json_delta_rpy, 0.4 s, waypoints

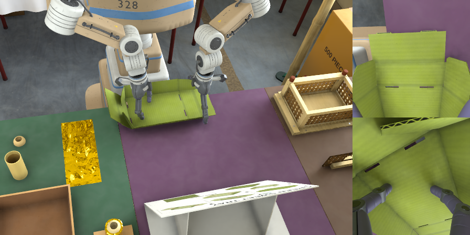R 409 -51 18, 10 18 -98, -87 50 0, 65, tips 0 -41 146, 0 40 146. L 416 141 27, -6 0 -100, 100 1 -6, 126, tips 0 101 126, 0 -100 130. Base. Camera 1236 -272 1123, -55 23 -80, 25 96 11

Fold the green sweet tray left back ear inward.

{"right": {"position": {"x": 0.6, "y": 0.2, "z": -4.0}, "rotation": {"roll": -0.1, "pitch": -0.1, "yaw": -0.1}, "grip": 0.56, "thumb": {"thumb_x": 0.0, "thumb_y": -2.7, "thumb_z": 0.1}, "index": {"index_x": 0.0, "index_y": 4.1, "index_z": 2.0}}, "left": {"position": {"x": -1.9, "y": 0.5, "z": 2.0}, "rotation": {"roll": 0.0, "pitch": -0.1, "yaw": 0.1}, "thumb": {"thumb_x": 0.0, "thumb_y": -12.0, "thumb_z": 10.0}, "index": {"index_x": 0.0, "index_y": -0.6, "index_z": 0.3}}, "base": {"forward": 0.1, "left": -0.1, "turn_left": 0.0}}
